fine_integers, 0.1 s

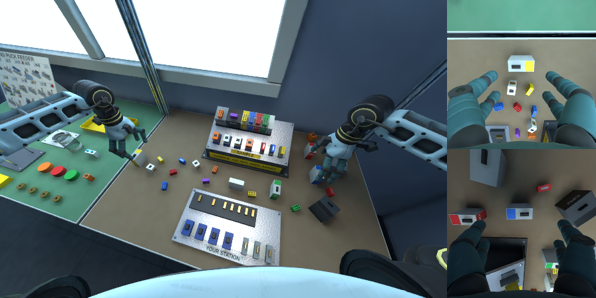R 388 -370 110, 0 0 -100, -95 30 1, 108, tips 19 -62 132, 19 63 132, -19 62 132, -19 -62 132. L 513 311 109, 0 0 -100, 94 -35 0, 72, tips 19 44 131, 19 -44 131, -19 -44 131, -19 43 131. Base. Camera 129 -6 552, 62 -5 -78, -7 -100 0
38797,-37016,10983,18594,-25296,-86,10824,1858,-6192,13150,1857,6252,13152,-1857,6249,13153,-1857,-6249,13153,51287,31141,10854,25793,17908,-5,7157,1857,4414,13087,1857,-4363,13122,-1857,-4363,13122,-1857,4347,13116,0,0,0

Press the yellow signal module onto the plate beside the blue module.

38925,-37348,9254,18696,-25214,-92,8974,1858,-5086,13092,1857,5142,13089,-1857,5139,13090,-1857,-5139,13090,51281,31126,8473,25723,18019,-13,7209,1857,4435,13086,1857,-4398,13121,-1857,-4398,13121,-1857,4383,13115,0,10,1
